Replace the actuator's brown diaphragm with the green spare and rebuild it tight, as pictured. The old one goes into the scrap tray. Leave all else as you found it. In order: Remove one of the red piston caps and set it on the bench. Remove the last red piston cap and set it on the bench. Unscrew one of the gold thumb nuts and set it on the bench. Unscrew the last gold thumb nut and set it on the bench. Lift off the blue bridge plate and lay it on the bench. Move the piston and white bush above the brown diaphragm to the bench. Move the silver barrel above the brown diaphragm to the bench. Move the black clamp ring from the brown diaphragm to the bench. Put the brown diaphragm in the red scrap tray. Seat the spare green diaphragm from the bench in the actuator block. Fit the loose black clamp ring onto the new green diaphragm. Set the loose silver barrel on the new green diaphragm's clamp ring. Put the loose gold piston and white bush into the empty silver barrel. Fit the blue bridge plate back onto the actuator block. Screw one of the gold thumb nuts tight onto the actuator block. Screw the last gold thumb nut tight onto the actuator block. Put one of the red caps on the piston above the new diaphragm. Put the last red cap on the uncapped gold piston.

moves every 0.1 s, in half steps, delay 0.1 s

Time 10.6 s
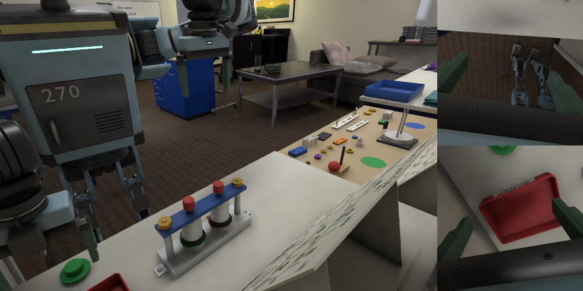C527 R430589314500600500585500552110e373559360 L489540405501600499414500448110e517499477

hold
R502494499495500498500
R503486497486500492500
R503470492471500481500
R506452487455500472500
R507440485445500468500
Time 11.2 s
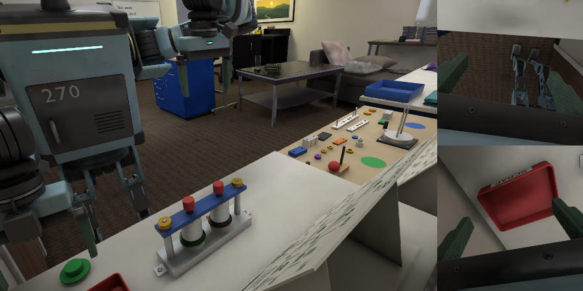C527 R431584313510598484585500552110e370564361 L489540405500600499414500448110e517499477

R508434486442500466500
R507444491451500472500
R501498497499500498500
hold
hold
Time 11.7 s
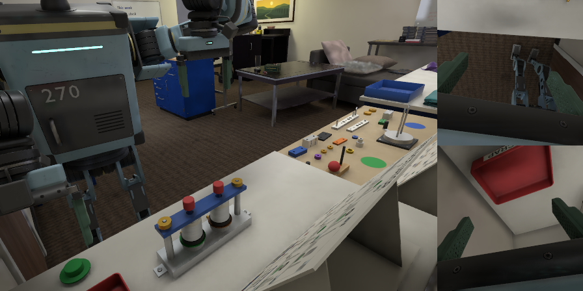C527 R432577311523591464585500552110e365571363 L489540405500600499414500448110e517499477

hold
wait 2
B500502500
B501505500
B502509500
B502513500
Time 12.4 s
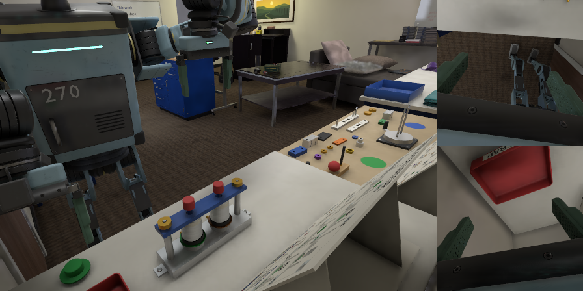C527 R433577312523591464585500552110e365571364 L490540406501600499414500448110e518499477

B502517500
B503519500
B503522499
B504525499
B504528499
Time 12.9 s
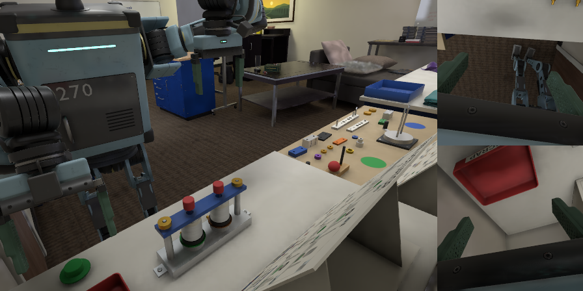C527 R441577315522591464585500552110e374571367 L499540409501600499414500448110e527499480

B505530500
B505532500
B505534499
B505536499
B506537499
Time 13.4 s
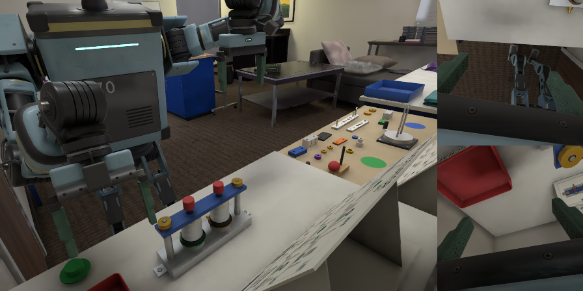C527 R457577322522591464585500552110e390571374 L514540415501600499414500449110e543499487

B506538500
B506538500
B506538499
B505538499
B505539499
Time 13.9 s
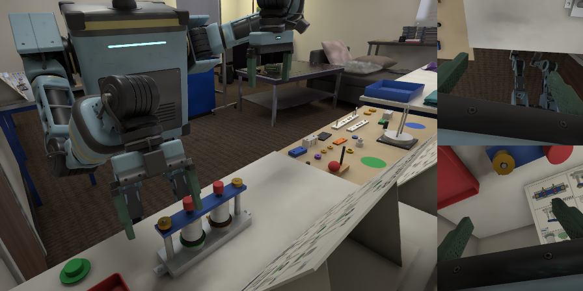C527 R474577329522591464586500552110e409571382 L532540422501600499414500449110e562499494

B506538499
B506536499
B505534500
B505533500
B505531499
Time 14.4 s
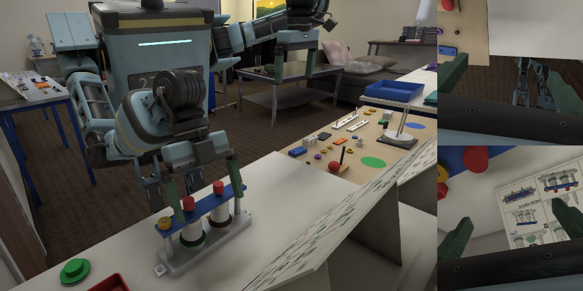C527 R495577337522591464586500552110e427571390 L553541430500600499414500449110e581499502

B504529499
B504527500
B504524500
B503520500
B502517499
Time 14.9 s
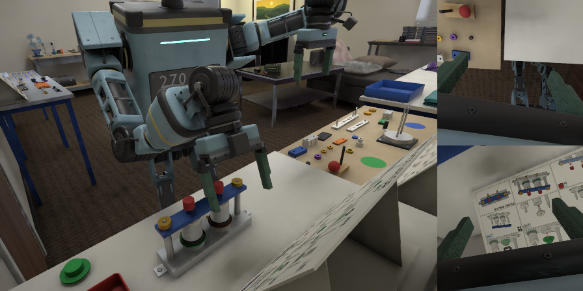C527 R508577343522591464586500551110e442571395 L566540436500600499414500449110e596499507

B502514499
B502511500
B501507500
B500504500
hold
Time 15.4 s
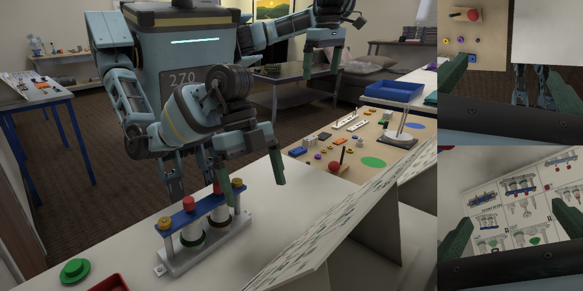C527 R516577346522591464586500551110e448571398 L574540439500600499414500449110e602499510

hold
hold
hold
hold
hold
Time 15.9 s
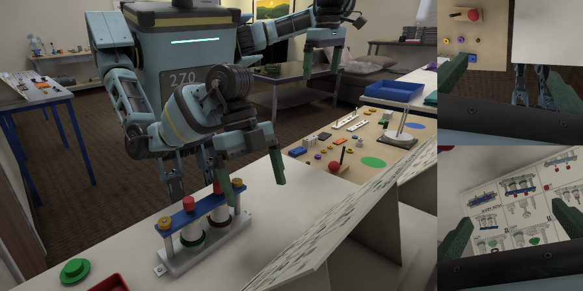C527 R515577346522591464586500551110e449571398 L574540439501600499414500449110e602499510

R497500503496488501460 L511500506
R492498507492474501460 L522500513
R487496511486456503460 L528500517
R485494516481440507460 L525500516
R481492518487440511474 L516500509
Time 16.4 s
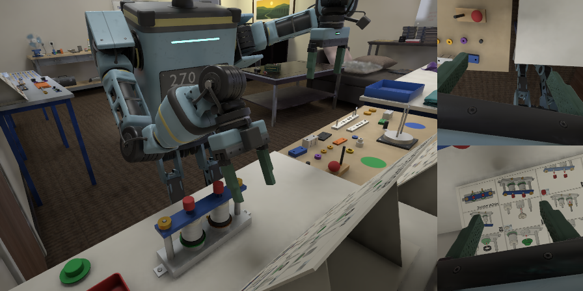C527 R514577347526589463578503562079e444573398 L577540441500600499414500449110e603500513

R480490520496446519500 L505500502
R476482522503440529500e481464460
R471478526506432538500e470436439
R468480527507430540500e460414430
R465482526506432538500e459408438
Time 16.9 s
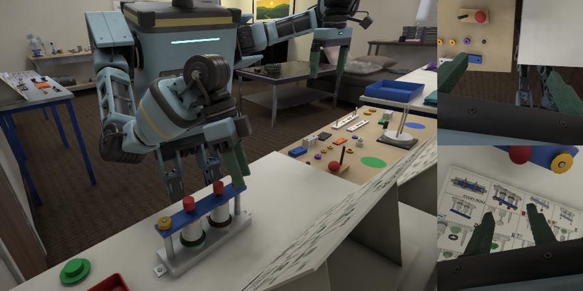C527 R509573353528592474529517594045e434567388 L580540442500600499414500449110e603501515

R469488520508440531500e468422455
R475494518509444524500e475436467
R476502520512440521500e472438470
R474500521512434519500e470430473
R477504517510446515500e478444483
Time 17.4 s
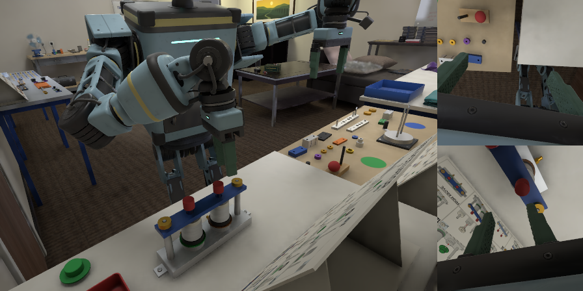C527 R500571360507599493459509591045e426546376 L580540442501600499414500449110e603501515

R485502510508466510500e488464490
R493502505506484504500e494484496
hold
hold
R501502502500500500500
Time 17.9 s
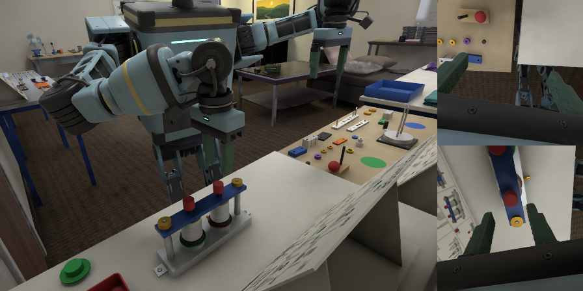C527 R496571362500600500435500576045e422537373 L580540442501600499414500449110e603501515

R501504502
R500516500e493496498
R497534499e489494498
R497550499e487508501
R497560499
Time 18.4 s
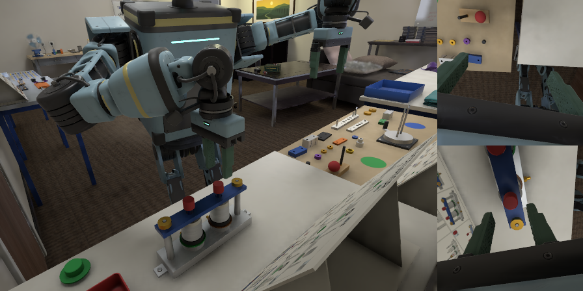C527 R496575362500600500434500576045e421537373 L580540443501600499414500449110e603501515

R497552499498500501500
R500532500
R500514500
hold
hold
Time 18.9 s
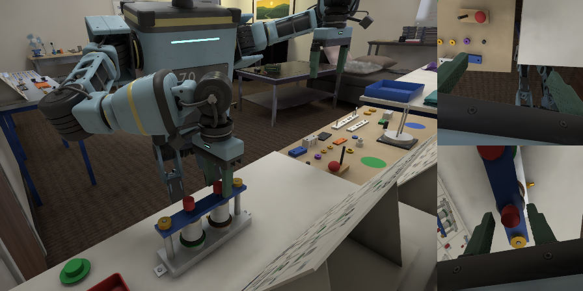C527 R496586362500600500434500576045e420541374 L580540442501600499414500449110e603501515

R500500500500500500460
R500500500500500500460
R500500500500500500465
hold
hold
